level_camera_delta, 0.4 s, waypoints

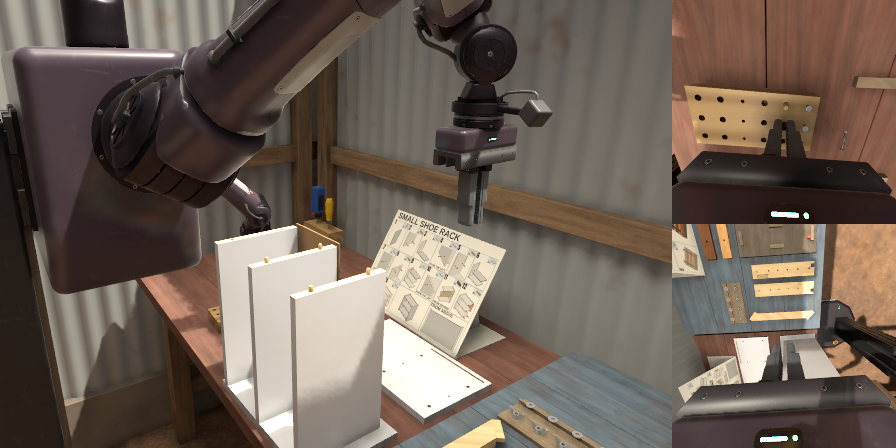R 185 199 652, 1 100 0, -81 1 -59, 7. L -224 659 1311, -1 100 1, 85 0 52, 6. Base. Camera 711, 0 31 95, 100 -1 0

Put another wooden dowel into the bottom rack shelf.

R500500500500500500501 L507416499501500499494 B500500500
